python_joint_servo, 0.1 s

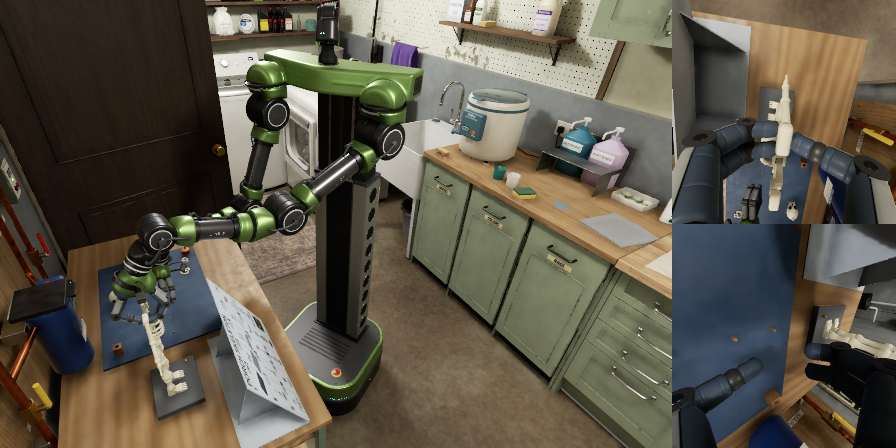R joints 15 15 86 0 -91 -81, 613 -274 97, 38 56 -74, 20 73 66, 39, tips 0 -29 130, 12 28 130, -12 28 131. L joints -21 61 47 -2 -66 170, 805 -32 337, 10 12 -99, 88 -47 3, 8, tips 0 13 129, 12 -12 130, -12 -13 130. Torso joints 675. Base. Camera 1125 692 1069, -71 -43 -55, -52 85 2
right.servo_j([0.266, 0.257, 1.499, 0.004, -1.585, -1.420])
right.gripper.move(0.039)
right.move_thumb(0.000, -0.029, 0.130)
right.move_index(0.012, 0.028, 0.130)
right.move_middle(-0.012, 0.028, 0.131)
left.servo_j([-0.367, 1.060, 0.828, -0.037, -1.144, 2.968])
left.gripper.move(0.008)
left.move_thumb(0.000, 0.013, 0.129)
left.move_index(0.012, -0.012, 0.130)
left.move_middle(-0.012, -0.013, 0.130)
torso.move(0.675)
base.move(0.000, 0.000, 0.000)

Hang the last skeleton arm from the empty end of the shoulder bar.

left.servo_j([-0.346, 1.069, 0.795, 0.020, -1.127, 2.964])
left.gripper.move(0.000)
left.move_thumb(0.000, 0.000, 0.121)
left.move_index(0.012, -0.001, 0.123)
left.move_middle(-0.012, -0.003, 0.125)
